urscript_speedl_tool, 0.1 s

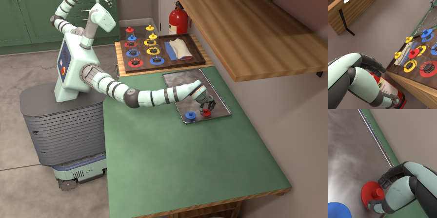R 204 912 1053, 0 100 1, 78 0 62, 37, tips 13 14 105, 18 64 106, 3 64 105. L -393 721 1888, 41 91 -9, -88 42 20, 52, tips 13 -7 105, 18 -71 106, 4 -72 106. Base. Camera 943, 0 65 76, 100 0 0

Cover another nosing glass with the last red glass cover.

speedl(in_tool([0.008, -0.002, -0.002, 0.00, 0.00, 0.00]), a=5) # right
rq_move(136) # right
set_thumb([0.000, 0.000, 0.000]) # right
set_index([0.000, 0.000, 0.000]) # right
set_middle([0.000, 0.000, 0.000]) # right
speedl(in_tool([0.000, 0.000, 0.000, 0.00, 0.00, 0.00]), a=5) # left
rq_move(91) # left
set_thumb([0.000, 0.000, 0.000]) # left
set_index([0.000, 0.000, 0.000]) # left
set_middle([0.000, 0.000, 0.000]) # left
set_base([0.000, 0.000, 0.00])
